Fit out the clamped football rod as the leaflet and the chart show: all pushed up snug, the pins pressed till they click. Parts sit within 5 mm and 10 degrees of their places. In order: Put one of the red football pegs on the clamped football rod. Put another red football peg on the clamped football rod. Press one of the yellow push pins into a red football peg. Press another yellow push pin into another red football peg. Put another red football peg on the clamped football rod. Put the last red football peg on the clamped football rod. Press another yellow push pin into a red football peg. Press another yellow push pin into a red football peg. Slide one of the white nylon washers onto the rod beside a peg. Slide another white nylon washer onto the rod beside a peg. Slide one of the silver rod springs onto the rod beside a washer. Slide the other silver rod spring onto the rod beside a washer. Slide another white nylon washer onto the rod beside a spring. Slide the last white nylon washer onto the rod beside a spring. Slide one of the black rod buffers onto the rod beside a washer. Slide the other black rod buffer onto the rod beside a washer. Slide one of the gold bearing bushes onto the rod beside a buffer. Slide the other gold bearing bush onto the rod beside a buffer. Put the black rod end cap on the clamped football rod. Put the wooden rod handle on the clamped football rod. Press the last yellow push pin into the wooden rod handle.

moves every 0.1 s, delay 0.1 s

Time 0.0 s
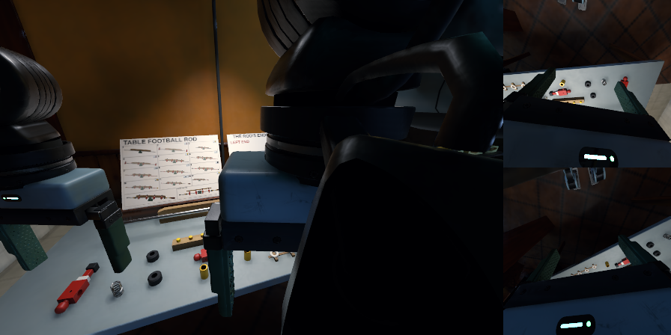C520 R508542274500600499400500503110e584503275 L441551293500600499400500503110e376506252 E502520

hold
R500497500e498505506 L500497500e502492495
R500490499501500500500e493510514 L500489499501500500500e506476486
R500481498e490507516 L500480498e509463480
R500475497501500500500e489501512 L501474498501500500500e511458479
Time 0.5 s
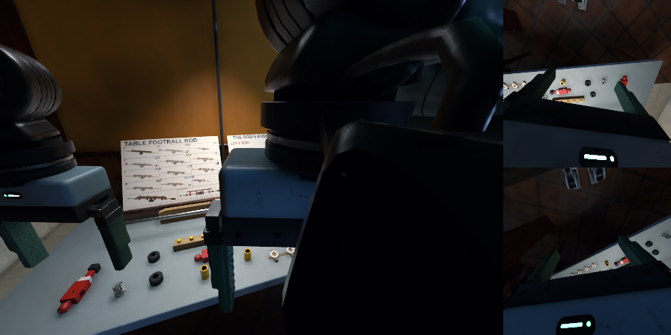C520 R508541275500600500400500503110e582510281 L441551294500600501400500503110e378501248 E502520

R500473498501500499500e488497507 L501472498501500500500e511460482
R500476499e491493503 L500475499e510464485
R500479500e494491499 L499478500e509467488
R500481500e495492497 L500480500e509469489
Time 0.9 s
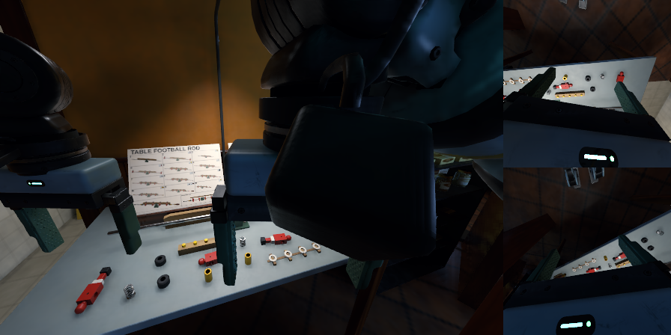C520 R509541281501600501400501504110e578518290 L441550300500600502400500503110e383496248 E502520

R500483500e496493496 L500483500e509471491
R500486502e498492493 L500487502e510473493
R500493504499500500500e502493491 L500494503499500500500e510477497
R501501504498500500500 L500502503498500500500e507489502
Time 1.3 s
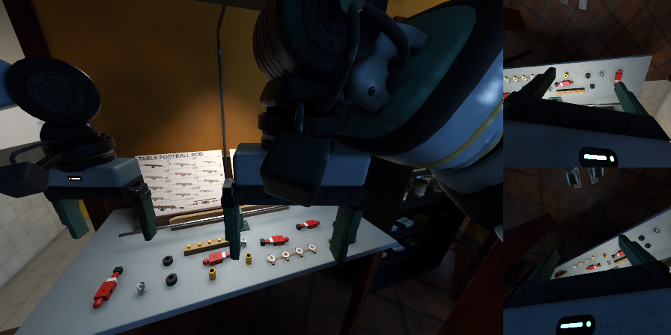C520 R509545292501600501400500503110e577525297 L441554311500600501400500503110e388494255 E502520

R501503503 L500504503
R500502502
hold
hold
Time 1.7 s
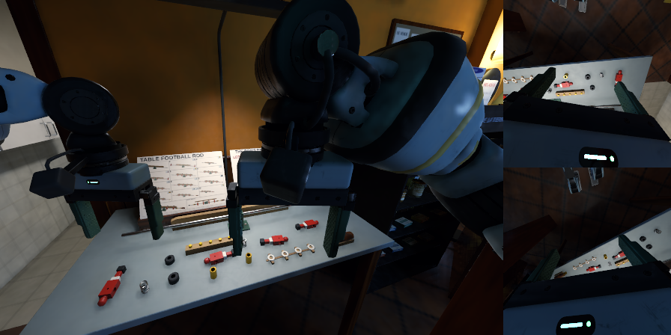C520 R509547293501600499400501504110e578526297 L441556312500600499400500503110e389494256 E502520

B501499501
B507497505
B517493511
B528488518
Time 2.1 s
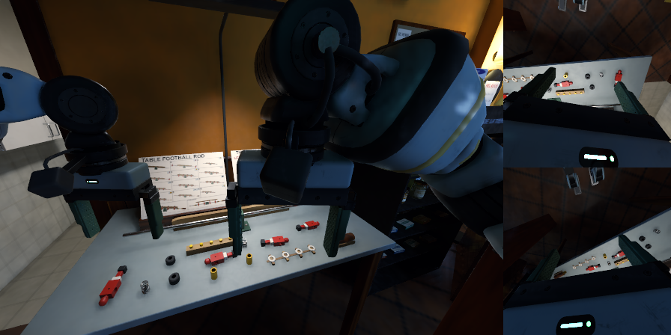C520 R509547293501600500400501504110e578526298 L441556312500600500400500503110e389494257 E502520

B538483525
B546480530
B552478534
B556476537
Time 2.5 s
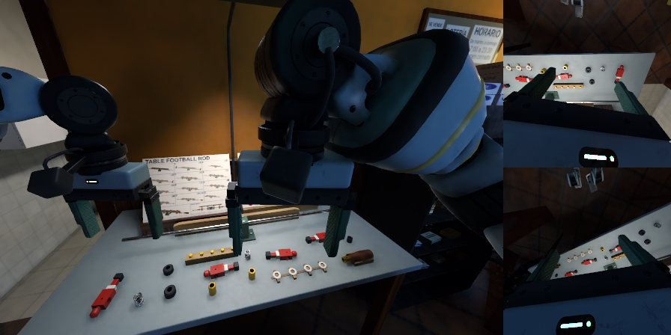C520 R509547293501600500400501504110e577526297 L441556312500600500400500503110e388494256 E502520

B558475539
B559475540
B557476538
B553477536
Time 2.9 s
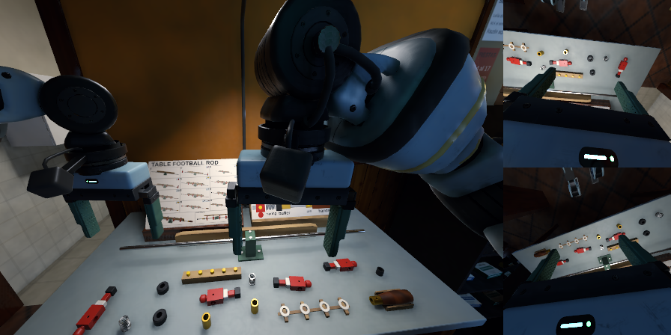C520 R509547293500600499400501504110e577526297 L441556312500600500400500503110e388494256 E502520

B548480532
B541483527
B532486521
B522490515
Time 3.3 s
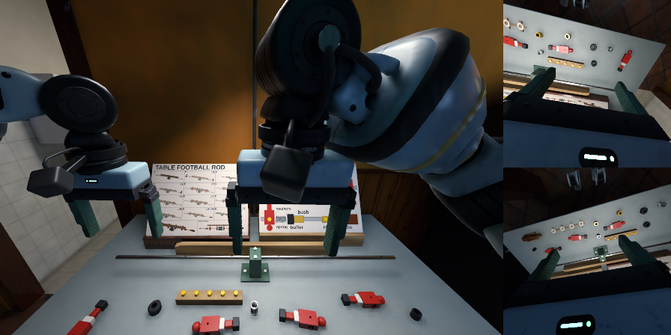C520 R509547293500600499400501504110e577526296 L441556312500600499400500503110e388494255 E502520

B511495508
hold
hold
hold
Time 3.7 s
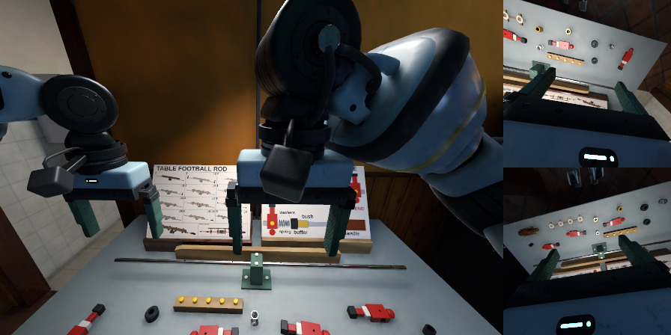C520 R509547293501600499400501504110e578526297 L441556312500600500400500503110e389494256 E502520

hold
hold
hold
hold
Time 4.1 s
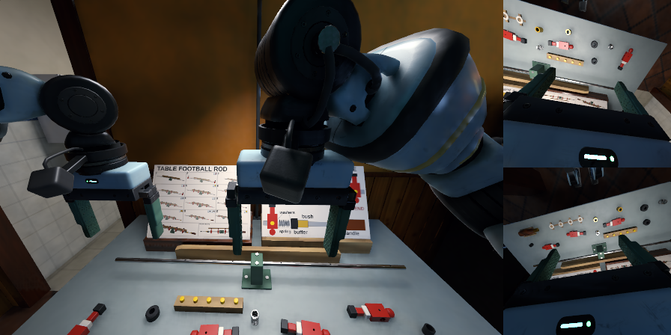C520 R509547293501600499400501504110e577526297 L441556312500600500400500503110e388494256 E502520

hold
R500500500 L500500500 E499509
E498532
E496563
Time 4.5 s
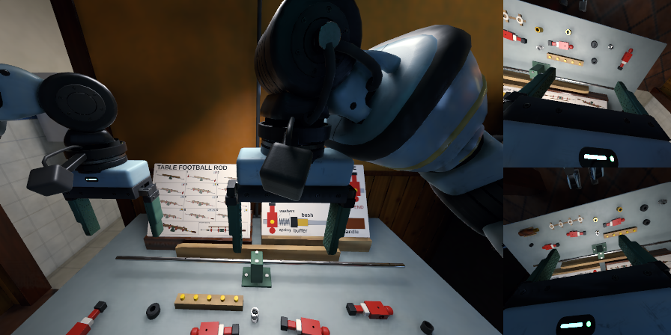C523 R509546293501600500400501503110e577525298 L441555312500600500400500503110e388493256 E502523

E494585
E494588
E495568
hold
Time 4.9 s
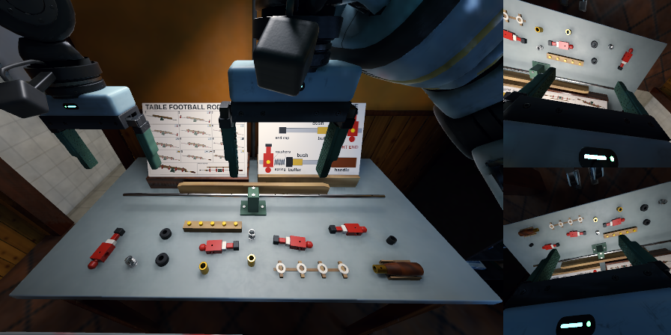C543 R507538296501600500400501501110e576517302 L439547313500600500400500501110e388485256 E500543

hold
hold
hold
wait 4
L498501502501500501500
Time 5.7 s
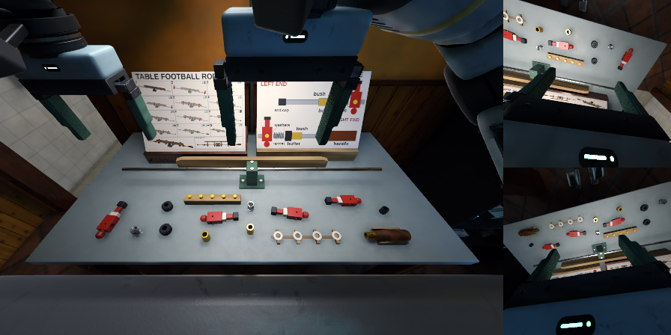C546 R507537296501600500400501500110e575516303 L439546313500600500400500500110e388484256 E500546

L495503506503500502500
L491505509505500502500
L487506513507500503500
L484507517509500505500
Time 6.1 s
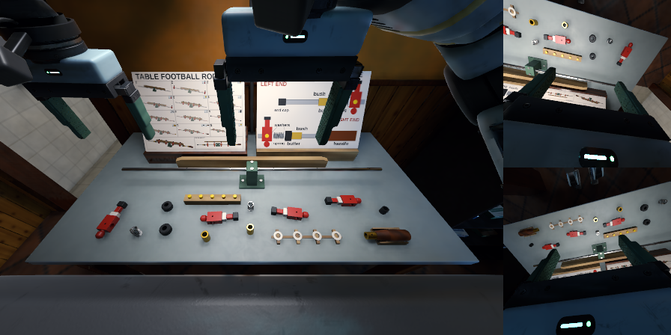C546 R507537296501600500400501500110e575516303 L435548317496600507400496500110e387485255 E500546

L481507520511500506500
L479507522512501506500
L477507524513502507500
L476506526515504508500
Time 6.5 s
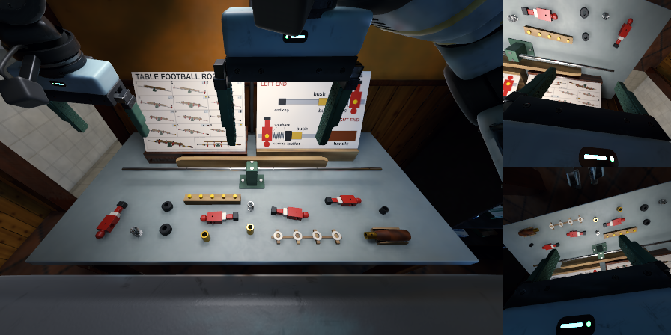C546 R507537296501600500400501500110e575516303 L426551327487596524401487500110e385485254 E500546

L476504527516505508500
L476503526516506509500
L477502525516508509500
L480501524516510509500
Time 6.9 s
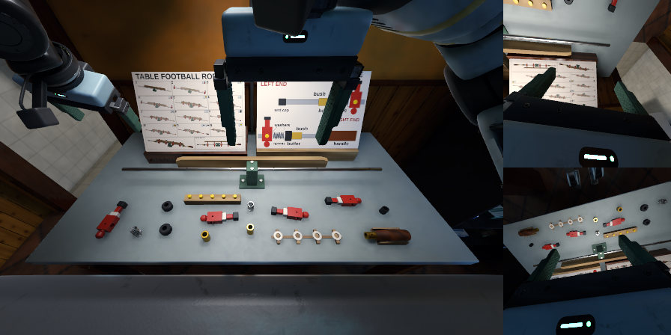C546 R507537296501600500400501500110e575516303 L415553338479585548404474505110e381488252 E500546

L484500522515511509500e494504495
L488500520514512509500e495503495
L492500517514514509500e494504494
L496501514512515509500e492505494
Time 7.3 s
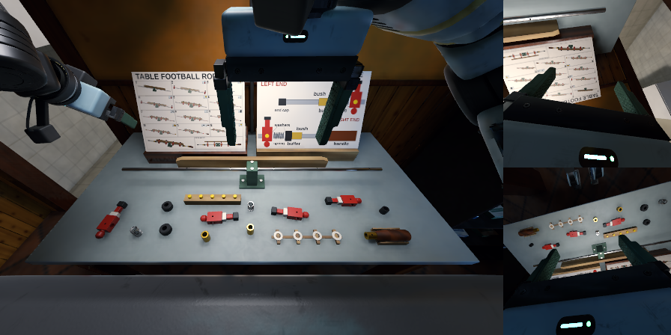C546 R507537296501600499400501500110e575516303 L410553347480570569410459515110e379489250 E500546

L500501510511516509500e492506495
L503503507510516508500e492506495
L506505504508516507500e493506495
L509506501506516506500e494506496
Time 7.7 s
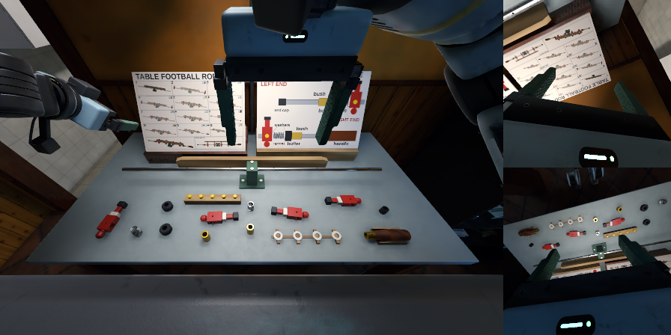C546 R507537296501600500400501500110e575516303 L411555351491557582422445529110e376492248 E500546

L510506499505515506500e494505496
L510505497505514506500e495504496
L510508496503513505500e495505497
L510507495502512504500e496504497
